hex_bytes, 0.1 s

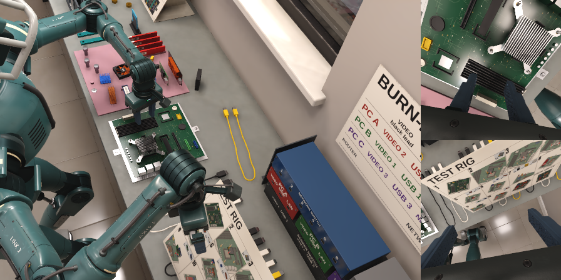R 54 807 382, 17 98 4, 22 0 -98, 110. L -99 1081 877, 0 100 0, -75 0 -66, 43. Base. Camera 1170, 9 80 59, 99 -11 0

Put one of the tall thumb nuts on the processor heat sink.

8008008008008008000006EE7197ED8018016C8B7B800800800
